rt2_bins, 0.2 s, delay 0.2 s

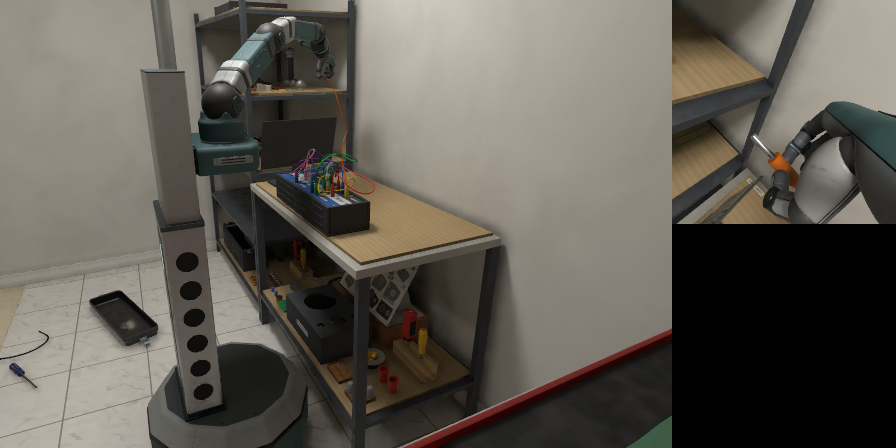R 623 546 1251, -8 32 -95, 94 34 3, 2, tips 18 34 105, 18 58 108, 6 45 63. Base. Camera -204 -1337 1339, 40 85 -35, 91 -43 0

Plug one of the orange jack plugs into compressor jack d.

0 128 129 128 129 128 128 255 128 128 128 128 128 128 128 128 128 128 128 128
